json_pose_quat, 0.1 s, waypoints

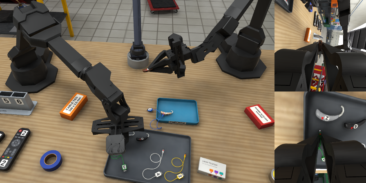R 443 -93 17, 7 5 -100, 4 100 6, 4. L 268 21 182, 18 -96 -23, 1 -23 97, 8. Camera 826 -71 633, -71 6 -71, 9 100 -1
{"right": {"position": [0.443, -0.093, 0.017], "rotation": [0.036, 0.021, 0.999, 0.028], "gripper": 0.004}, "left": {"position": [0.268, 0.021, 0.182], "rotation": [0.617, 0.782, 0.059, 0.065], "gripper": 0.008}}

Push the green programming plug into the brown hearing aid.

{"right": {"position": [0.440, -0.093, 0.042], "rotation": [0.033, 0.022, 0.999, 0.023], "gripper": 0.000}, "left": {"rotation": [0.617, 0.782, 0.056, 0.064], "gripper": 0.000}}
